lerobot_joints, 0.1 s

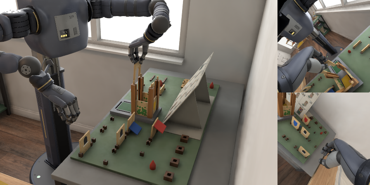R joints 89 80 -99 119 77 -45 13, 480 -300 214, 0 0 -100, 86 50 0, 17, tips 15 31 125, 21 63 125, 4 62 126, -13 63 121, -28 65 109. L joints 94 33 -93 88 128 -107 -113, 440 147 288, -3 0 -100, 99 11 -3, 1, tips 16 -39 125, 21 -56 126, 4 -54 125, -12 -50 122, -28 -51 110. Torso joints 763. Base. Camera 1214 -785 784, -56 68 -48, 76 65 2
{"right_j1.pos": 88.8, "right_j2.pos": 79.5, "right_j3.pos": -99.0, "right_j4.pos": 118.8, "right_j5.pos": 76.9, "right_j6.pos": -44.7, "right_j7.pos": 13.3, "right_grip.pos": 17, "right_thumb_x.pos": 14.9, "right_thumb_y.pos": 30.8, "right_thumb_z.pos": 124.8, "right_index_x.pos": 21.2, "right_index_y.pos": 62.7, "right_index_z.pos": 125.3, "right_middle_x.pos": 4.5, "right_middle_y.pos": 62.0, "right_middle_z.pos": 125.5, "right_ring_x.pos": -12.7, "right_ring_y.pos": 63.1, "right_ring_z.pos": 121.5, "right_little_x.pos": -27.7, "right_little_y.pos": 64.7, "right_little_z.pos": 109.4, "left_j1.pos": 93.6, "left_j2.pos": 32.6, "left_j3.pos": -92.5, "left_j4.pos": 87.8, "left_j5.pos": 128.1, "left_j6.pos": -107.3, "left_j7.pos": -113.1, "left_grip.pos": 1, "left_thumb_x.pos": 15.8, "left_thumb_y.pos": -38.9, "left_thumb_z.pos": 124.9, "left_index_x.pos": 21.0, "left_index_y.pos": -55.9, "left_index_z.pos": 126.2, "left_middle_x.pos": 4.4, "left_middle_y.pos": -54.4, "left_middle_z.pos": 125.4, "left_ring_x.pos": -12.4, "left_ring_y.pos": -50.5, "left_ring_z.pos": 121.8, "left_little_x.pos": -27.6, "left_little_y.pos": -51.2, "left_little_z.pos": 109.6, "t1.pos": 763.2, "forward.pos": 0.0, "left.pos": 0.0, "turn_left.pos": 0.0}

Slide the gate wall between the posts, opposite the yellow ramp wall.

{"right_j1.pos": 88.8, "right_j2.pos": 79.6, "right_j3.pos": -99.0, "right_j4.pos": 118.8, "right_j5.pos": 76.9, "right_j6.pos": -44.7, "right_j7.pos": 13.3, "right_grip.pos": 18, "right_thumb_x.pos": 14.8, "right_thumb_y.pos": 30.8, "right_thumb_z.pos": 124.8, "right_index_x.pos": 21.3, "right_index_y.pos": 63.2, "right_index_z.pos": 125.3, "right_middle_x.pos": 4.5, "right_middle_y.pos": 62.0, "right_middle_z.pos": 125.5, "right_ring_x.pos": -12.6, "right_ring_y.pos": 62.3, "right_ring_z.pos": 121.4, "right_little_x.pos": -27.7, "right_little_y.pos": 64.7, "right_little_z.pos": 109.4, "left_j1.pos": 93.3, "left_j2.pos": 32.5, "left_j3.pos": -92.9, "left_j4.pos": 89.3, "left_j5.pos": 126.6, "left_j6.pos": -106.1, "left_j7.pos": -112.1, "left_grip.pos": 0, "left_thumb_x.pos": 15.5, "left_thumb_y.pos": -54.6, "left_thumb_z.pos": 119.2, "left_index_x.pos": 19.9, "left_index_y.pos": -45.0, "left_index_z.pos": 122.2, "left_middle_x.pos": 4.5, "left_middle_y.pos": -52.6, "left_middle_z.pos": 124.4, "left_ring_x.pos": -11.9, "left_ring_y.pos": -47.4, "left_ring_z.pos": 120.4, "left_little_x.pos": -27.5, "left_little_y.pos": -51.2, "left_little_z.pos": 109.6, "t1.pos": 763.2, "forward.pos": 0.0, "left.pos": 0.0, "turn_left.pos": 0.0}
